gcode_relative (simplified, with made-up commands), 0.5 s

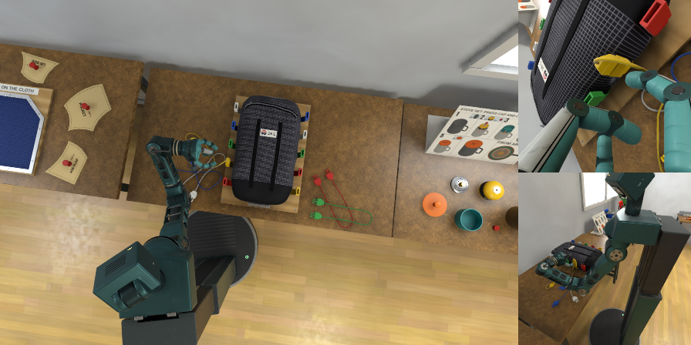R 440 -152 180, -15 -74 -65, 11 64 -76, 52, tips 0 30 106, 32 18 153, -32 18 152. Base. Camera 182 -321 1524, 12 0 -99, -11 -99 -1

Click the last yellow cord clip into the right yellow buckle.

G91 G1 X9.7 Y15.2 Z9.3 A0.4 B0.0 C0.4 S52.3
